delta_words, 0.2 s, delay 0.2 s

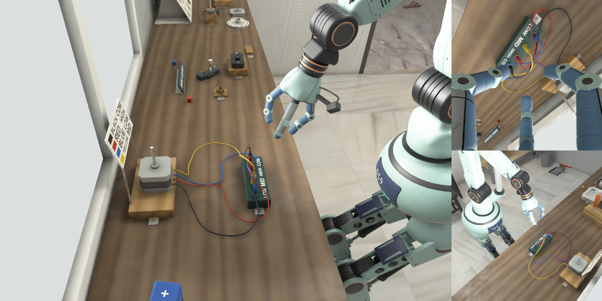R 131 515 708, -34 94 -7, -92 -35 -20, 52, tips 0 -34 147, 30 17 147, -30 17 147. Base. Camera 723, 0 64 77, 100 0 0

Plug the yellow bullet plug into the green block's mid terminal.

done
